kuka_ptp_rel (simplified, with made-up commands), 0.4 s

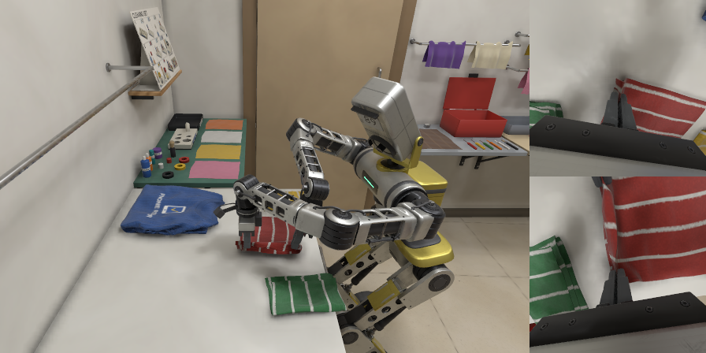R joints 116 -8 -103 88 103 -77 100, 388 112 825, 24 -3 -97, -12 -99 0, 2. L joints 100 18 -95 68 100 -91 42, 536 83 822, 0 -2 -100, -13 -99 2, 3. Torso joints 216. Base. Camera 632 927 1526, -15 -87 -48, -99 16 2

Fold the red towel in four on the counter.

R: PTP_REL {A1 2.06, A2 3.11, A3 1.89, A4 2.34, A5 1.49, A6 -2.06, A7 -0.25}
R: GRIP(0.0)
L: PTP_REL {A1 2.51, A2 -2.78, A3 -0.11, A4 -2.17, A5 1.47, A6 -2.01, A7 0.93}
L: GRIP(0.0)
